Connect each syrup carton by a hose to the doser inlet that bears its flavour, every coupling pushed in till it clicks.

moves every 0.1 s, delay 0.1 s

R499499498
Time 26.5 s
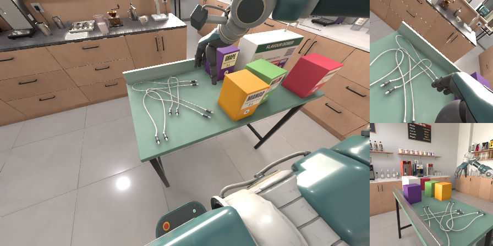C553 R517559352500600500459500591096t515488623i521606624m504606625r487607622l472604602e598509287

Rt500499499i500502499
Rt500492497i500509496m500505498r500503499
Rt500484492i500515491m500514492r500510495l499505497
Rt500479486i500521486m500520486r500517489l499510493
Rt499483487i500517487m500515488r500518487l498517485
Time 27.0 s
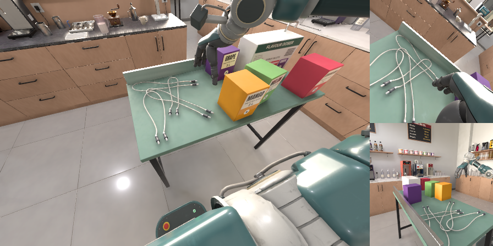C553 R517559352500600500459500591096t515481620i521612622m504611623r487610620l472605602e598509287

Rt497490491i500511490m500512490r500512490l499513488
Rt500496495r500508492
Rt500499498r500505496l500504495
R500500499t501500499i500501499l499504495
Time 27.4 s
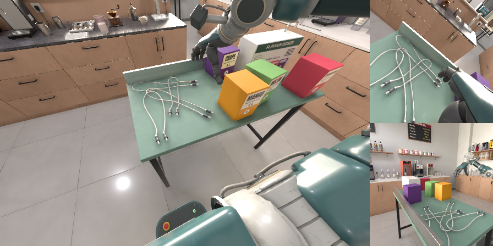C553 R517559352500600500459500591096t513464607i521629608m504629609r487628607l470620590e598509287

R510493514509500501500t501500499l499504495
R527483538522499503500
R540476553532497504500l499504495
R545474555537495502500
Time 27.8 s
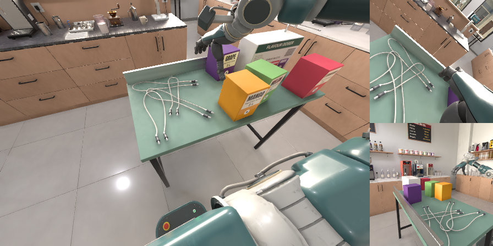C553 R523556360498599514459486590096t515464606i521630607m504630608r487631605l470622587e603515286

R536478546535494499500
R522484533529494496500e513558504
R511489525525494494500e507521494
R507490521525493493500e505498487
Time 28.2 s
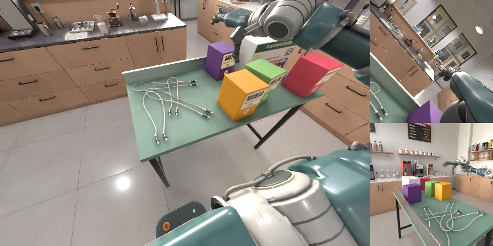C553 R537547381495582556453448571096t515464606i521630607m504630608r487631605l470624585e612542286

R500491520529489490500
R489494520535484485500
R471499514537480481500
R458503506534479479500
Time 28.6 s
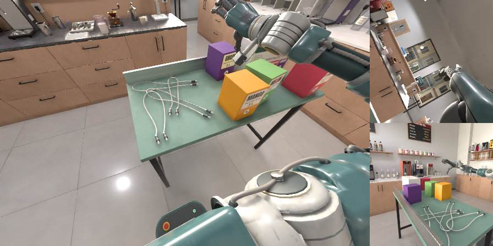C553 R538542391494553585435433537096t515464606i521630607m504630608r487631605l470624585e614545285

R466502500522486485500
R484500499509494493500
hold
hold
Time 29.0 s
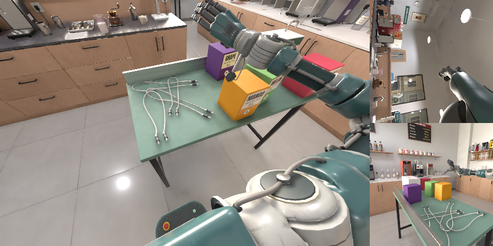C553 R525543393483526595418443501096t515464606i521630607m504630608r487631605l470624584e612555291

hold
hold
hold
R499498499
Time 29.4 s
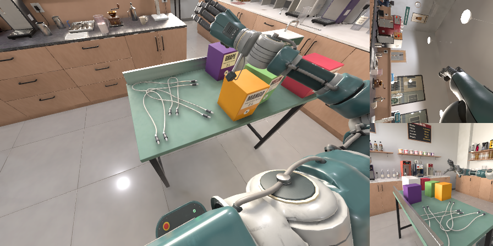C553 R525543393483526595418443501096t515464606i521630607m504630608r487631605l470624584e612555291

hold
hold
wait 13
R498498499501500500500
R497498497501499500500
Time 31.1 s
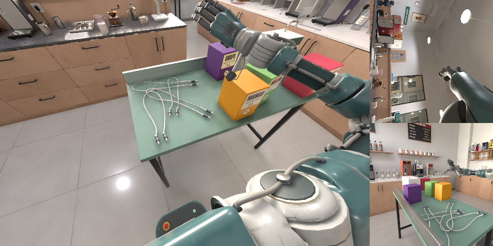C553 R525543393483526595418443501096t515464606i521630607m504630608r487631605l470624584e612555291

R495498495501497500500
R495497493502496499500
R494497494502496499500
R494497494502497499500
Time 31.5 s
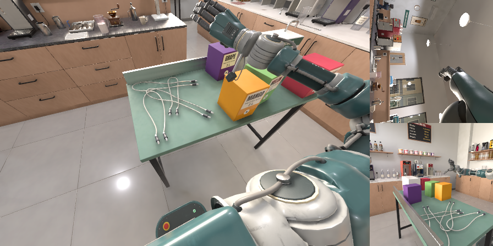C553 R524542392480524595418443497096t515464606i521630607m504630608r487631605l470624584e612554290

R494497494502496500500
R494497494502496499500
R495498494502496499500
R494498494502497499500
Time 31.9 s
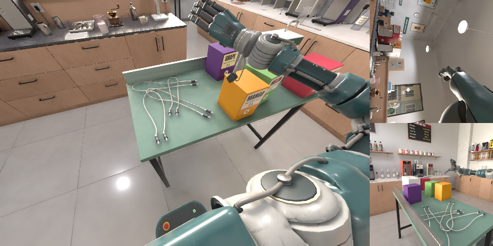C553 R522541390475522594417444491096t515464606i521630607m504630608r487631605l470624584e612554290

R494497494501497500500
R494496494501496500500
R493496494502496499500
R494497495503496499500
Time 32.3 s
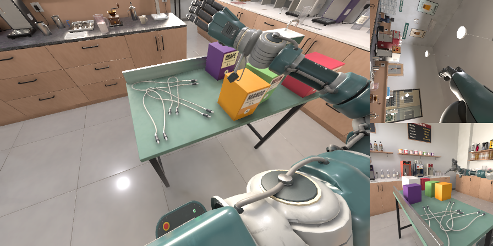C553 R520540388471521593417445486096t515464606i521630607m504630608r487631605l470624584e612554290

R494497494502496500500e500501501
R494497494502496500500
R494496494502496499500
R493498494502496499500
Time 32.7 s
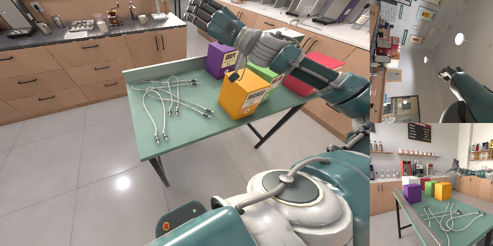C553 R518539386466518592418446480096t515464606i521630607m504630608r487631605l470624584e612554290

R494498495502496499500
R494497494502496499500
R494497494501497500500e500496500
R494497494501497500500
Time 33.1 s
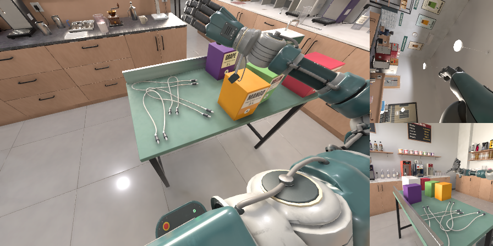C553 R515538384461516591419448474096t515464606i521630607m504630608r487631605l470624584e612555291

R489499488505492498500
R476504473513481493500e497503505
R463512465521474488500
R453528472527477481500
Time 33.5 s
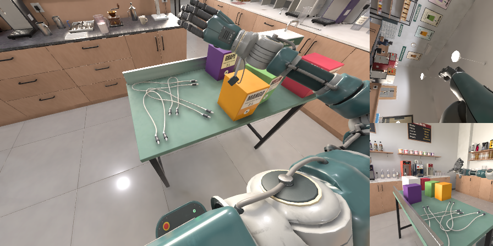C553 R510539378449510586421454459096t515464606i521630607m504630608r487631605l470624584e611555291

R446542483531482477500e478517535
R442546487534483474500e475492538
R441546485537481470500
R439551482542479466500
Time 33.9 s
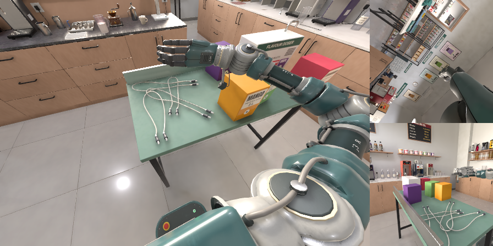C553 R491552369429498571429495429096t515464606i521630607m504630608r487631605l470624584e604561302

R448549487539481467500
R465540494535485470500
R478536496532484469500
R494539493526482466500
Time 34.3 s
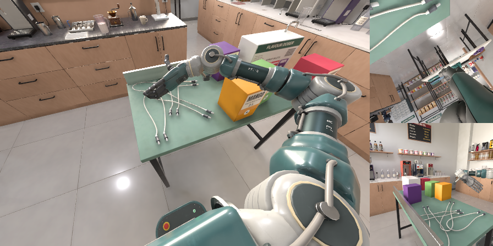C553 R469572363412501548463563431096t515464606i521630607m504630608r487631605l470624584e590557317

R508541493521482463500e477448511
R521538497518484461500e468399500
R534532505519485457500e470415499
R552529516522486449500e473443500
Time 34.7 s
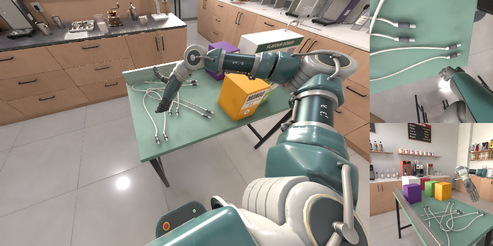C553 R468587360409528530510587451096t515464606i521630607m504630608r487631605l470624584e581542323

R558515524521490451500e482477502
R556503525518494455500e484492505
R558488529519497455500e485491504
R557473528519500457500e487492503
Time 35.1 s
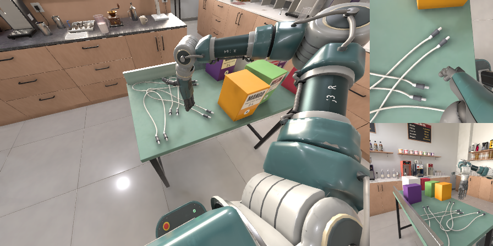C553 R491596369439573532572567483096t515464606i521630607m504630608r487631605l470624584e572526323

R554463525519503459500e487487500
R550456520518506463500
R539459514515506471500
R521476507508504484500
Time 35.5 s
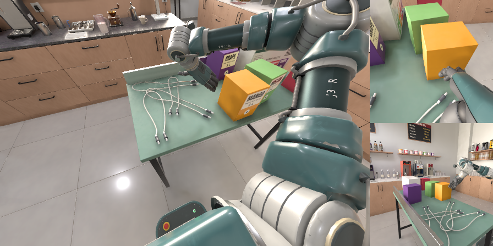C553 R516583381487583554598520492096t515464606i521630607m504630608r487631605l470624584e567520322

hold
R500500499
hold
hold
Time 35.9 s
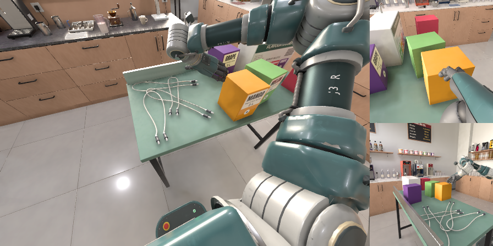C553 R522577383501580559599506490096t515464606i521630607m504630608r487631605l470624584e566518322

hold
R498499497
hold
hold
hold
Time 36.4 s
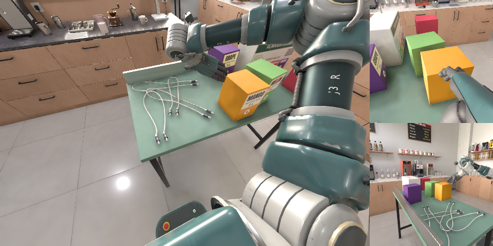C553 R522577383501580559599507490096t515464606i521630607m504630608r487631605l470624584e566518322

R493499495499497499500
R484499491497492499500
R471498485494486499500
R462497481491482499500
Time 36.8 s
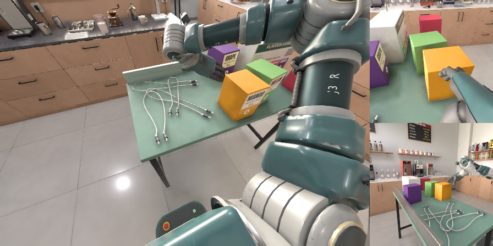C553 R518577380497582557600506497096t515464606i521630607m504630608r487631605l470624584e565517322

R454496478489478498500
R450497476489476497500e479491502
R448497475489475496500e475490502
R447497475489474495500e473492502
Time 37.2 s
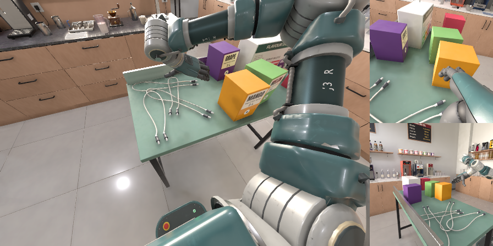C553 R498576371485590541596504527096t515464606i521630607m504630608r487631605l470624584e558514323

R447497476489475494500e470494503
R447497476490475494500e467495502
R446497476491475493500
R446498475492475492500
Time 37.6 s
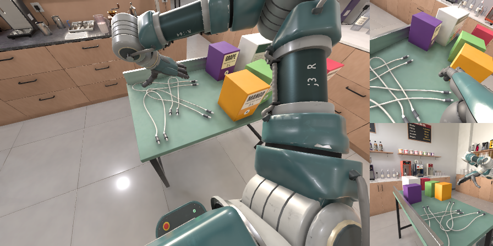C553 R476575360482596521580502560096t515464606i521630607m504630608r487631605l470624584e545511323

R446497475492475491500
R447497475493476491500
R449498476494477491500
R454498478496479491500
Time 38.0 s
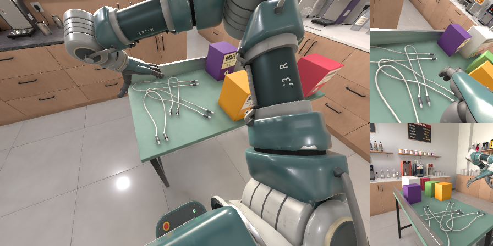C553 R454574350491599505555501583096t515464606i521630607m504630608r487631605l470624584e528510323

R465498483497484493500
R477499488499489496500
R489499494
R496500497500498500500
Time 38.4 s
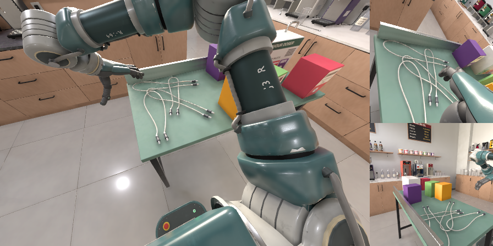C553 R442574344500600500536500593096t515464606i521630607m504630608r487631605l470624584e516511321

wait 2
R500499499
hold
R501499499
R501499500
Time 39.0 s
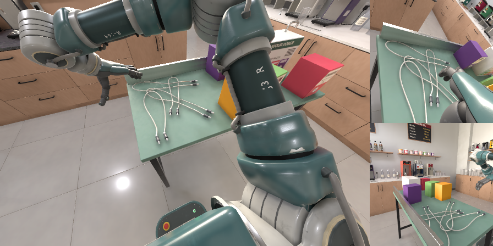C553 R441574344500600500536500593096t515464606i521630607m504630608r487631605l470624584e515511320

hold
hold
hold
B501498498
B503493493
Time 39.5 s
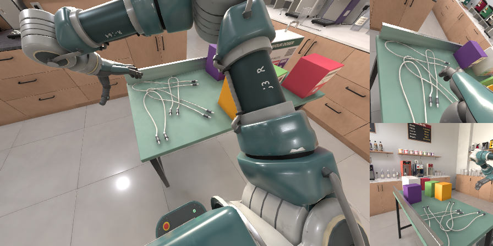C553 R442573344499600500536500593096t515464606i521630607m504630608r487631605l470624584e515511320

B507485485
B511476477
B514467469
B516460462
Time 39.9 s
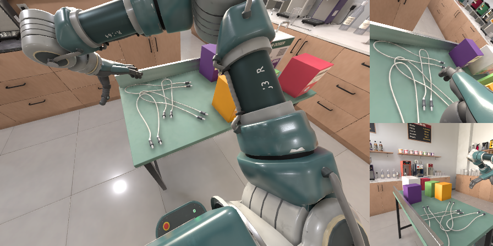C553 R442573344500600500536500593096t515464606i521630607m504630608r487631605l470624584e513511320

B519454455
B521449450
B522444446
B523441443
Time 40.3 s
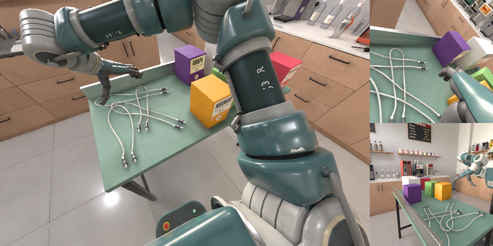C553 R442574344500600500536500593096t515464606i521630607m504630608r487631605l470624584e511511318

B524439441
B524438440
B524438441
B524440442
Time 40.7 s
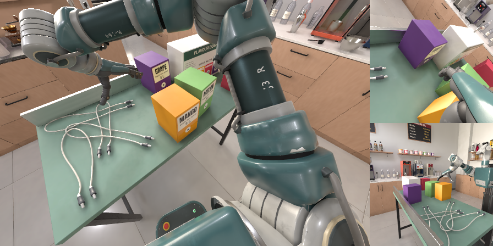C553 R442574344500600500536500593096t515464606i521630607m504630608r487631605l470624584e511511318

B523443444
B521447448
B519451453
B517457459
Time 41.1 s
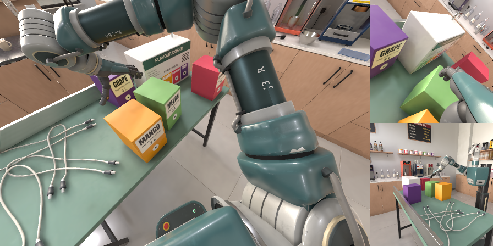C553 R442573344499600500536500593096t515464606i521630607m504630608r487631605l470624584e511511318

B515464465
B513472472
B509480480
B505488488
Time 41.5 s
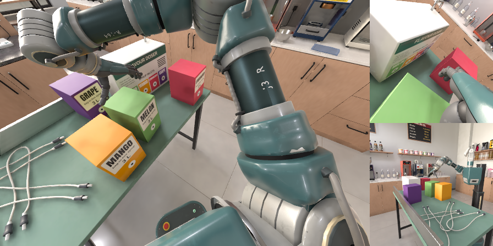C553 R441573344499600500536500593096t515464606i521630607m504630608r487631605l470624584e512511319

hold
hold
hold
hold
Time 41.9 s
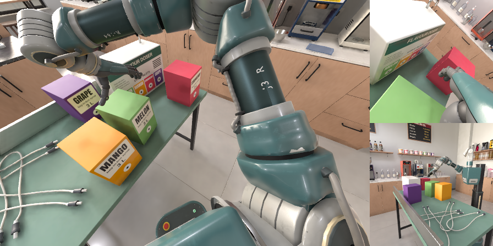C553 R441573344500600500536500593096t515464606i521630607m504630608r487631605l470624584e515511320

hold
hold
hold
hold
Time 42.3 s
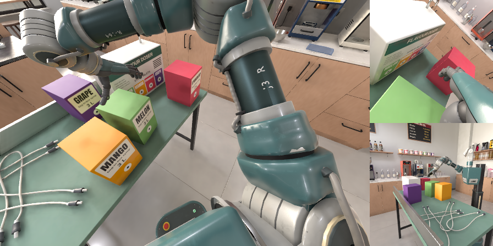C553 R442573344499600500536500593096t515464606i521630607m504630608r487631605l470624584e515511320

R499502498
R499504498
R497506494
R495506490
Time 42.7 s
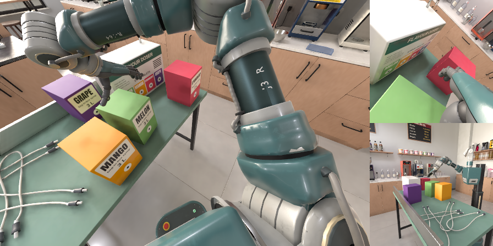C553 R442575344499600500536500593096t515464606i521630607m504630608r487631605l470624584e515511321

R495504490
hold
hold
hold
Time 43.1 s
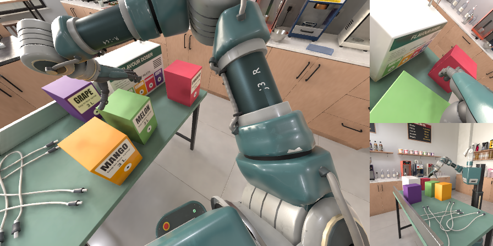C553 R440576341500600500536500593096t515464606i521630607m504630608r487631605l470624584e513512320

R498505498500501499500
R496512497
R495517497
R496517498
R498516498
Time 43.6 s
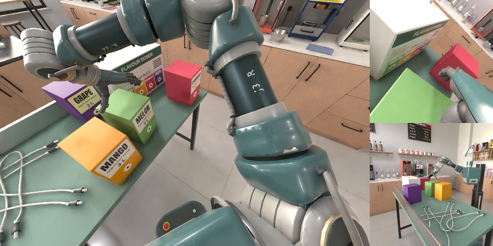C553 R439580341500600500537500593096t515464606i521630607m504630608r487631605l470624584e511514321

R499513498
R500510498
R500508498
hold
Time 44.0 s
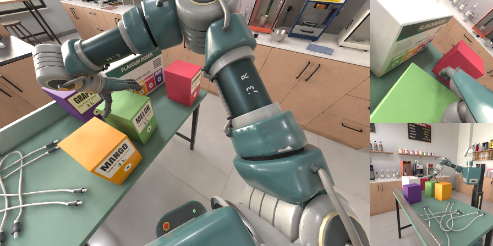C553 R439586341500600500537500593096t515464606i521630607m504630608r487631605l470624584e510516322

hold
hold
Rt500505506i500494505m500494505r500493505l502495506
Rt500511510i500489510m500488510r500487510l502490511
Rt500511509i500488510m500488510r500487510l502489511
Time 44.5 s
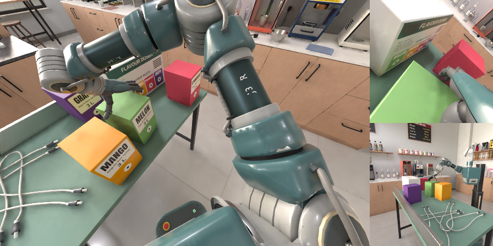C553 R439587341500600500537500593096t515465607i521629608m504630609r487630606l470623585e509517322

Rt500509507i500487509m500487509r500488509l501489510
Rt500506504i500499500m500500499r500501499l500489508
Rt500506504i500492503m500497500r500497501l500497502
Rt500518506i499483506m500492501r500494502
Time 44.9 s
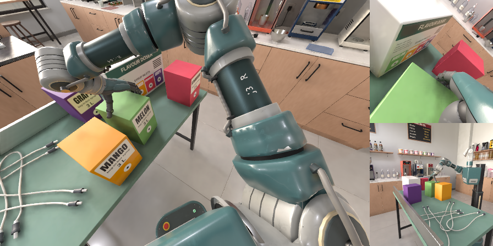C553 R439587341500600501537499593096t515474616i521620616m504619619r487619615l472609599e509516322

Rt502536509i499471509m500483504
Rt503542509i499468509m500482504r500491503
Rt503543509i499465510m500479505r500492503l500499501
Rt502547508i499465510l500496503
hold
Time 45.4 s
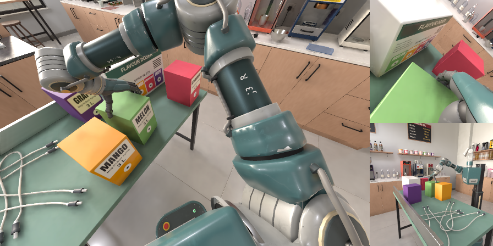C553 R439587341500600501536499593096t516478618i521618617m504618618r487619614l472610598e509516322

hold
R498504497t499523507i500483507m500490503r500496502l500501500
R498506497t500499500i500499500m500499500r500499500l500502498
Rt499498499i500500499m500500499r500500499l500503498
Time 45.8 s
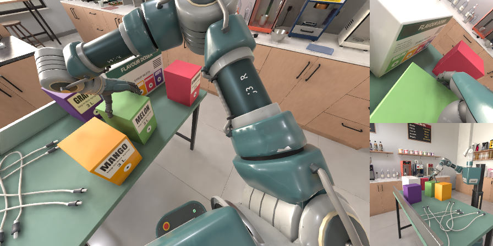C553 R439587341500600501536499593096t516479618i521619617m504619618r487619614l472606601e509516322

R499506497t500507502i500489505m500495501r500498501l500501499
Rt501529507i500478508m500488503r501496502
Rt502550507i499468511m500483505r501494503
Rt503556505i499465510m500481505r501492503
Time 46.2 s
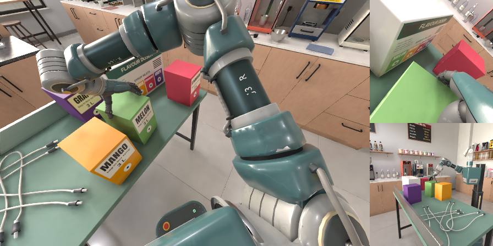C553 R439587341500600501537499593096t515478617i521621616m504620617r487620614l472606601e509517322

Ri499465510r500492503
hold
Ri499464510
hold
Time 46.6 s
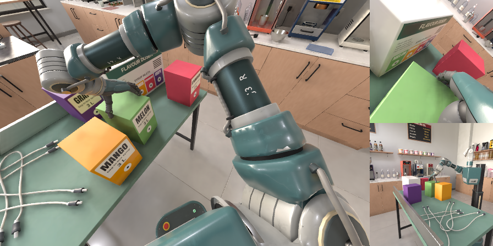C553 R439587341500600501536499593096t516480618i521621616m504620618r487620614l472605602e509517322

hold
R499502498
R500499497
R502498496499502500500
R506496493
R512496490500504499500
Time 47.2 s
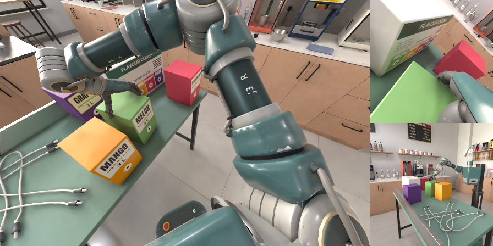C553 R439587341500600500536500593096t516481619i521621616m504621618r488621613l472605602e510517322

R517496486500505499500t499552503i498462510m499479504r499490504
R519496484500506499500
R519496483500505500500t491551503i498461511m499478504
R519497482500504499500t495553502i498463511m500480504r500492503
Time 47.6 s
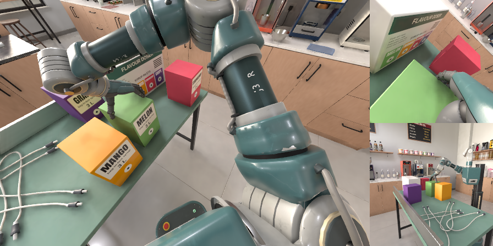C553 R444587337500600500541500591096t524482620i522622615m505621618r488620614l472605602e514515321

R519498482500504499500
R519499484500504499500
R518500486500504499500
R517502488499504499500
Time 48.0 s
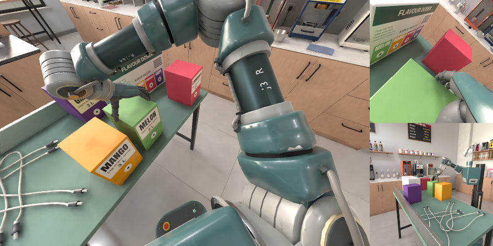C553 R450585333500600501545499589096t527484620i523621616m506622618r489618614l472605602e518513322

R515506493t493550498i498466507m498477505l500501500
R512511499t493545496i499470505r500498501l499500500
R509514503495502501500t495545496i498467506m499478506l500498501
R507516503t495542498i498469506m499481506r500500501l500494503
